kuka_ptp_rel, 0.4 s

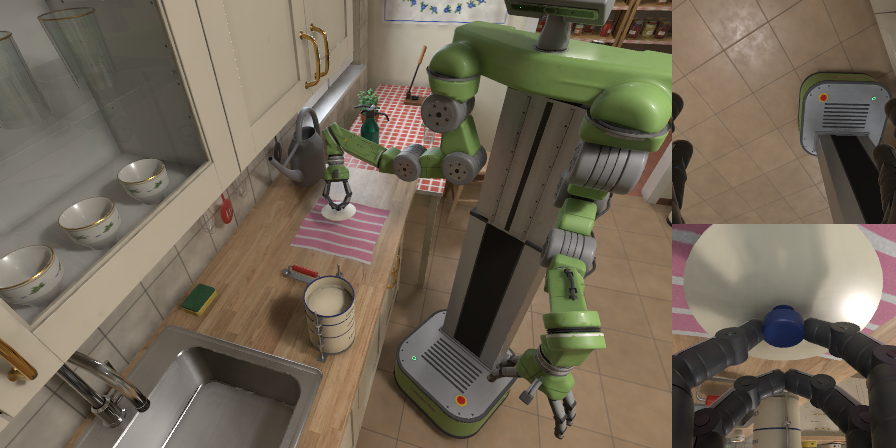R joints 76 -26 86 39 139 159 -98, 259 -479 96, 34 42 -84, -78 63 0, 21, tips 19 -18 146, 18 19 146, -18 6 142, -18 -5 142. L joints 22 -34 89 58 62 -150 130, 415 329 137, 0 0 -100, 0 -100 0, 126, tips 18 74 147, 18 -74 147, -18 -74 147, -18 74 147. Torso joints 828. Base. Camera 910 357 940, -45 -60 -66, -77 64 -5

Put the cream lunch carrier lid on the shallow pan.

R: PTP_REL {A1 -12.41, A2 -6.31, A3 -0.88, A4 17.22, A5 3.65, A6 1.67, A7 18.92}
R: GRIP(6.3)
L: PTP_REL {A1 -0.02, A2 0.04, A3 -0.16, A4 0.08, A5 -0.07, A6 0.08, A7 -0.05}
